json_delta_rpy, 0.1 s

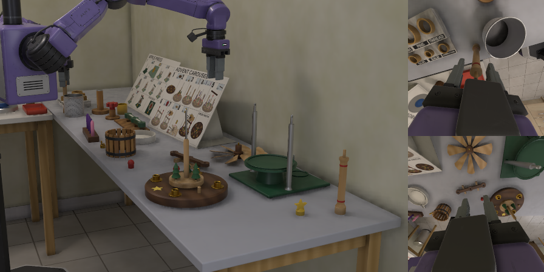R 574 -447 313, 0 0 -100, -1 -100 0, 34. L 483 643 147, 0 0 -100, -64 -77 0, 52. Base. Camera -555 -1901 591, 58 78 -26, 80 -60 0

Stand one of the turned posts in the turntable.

{}
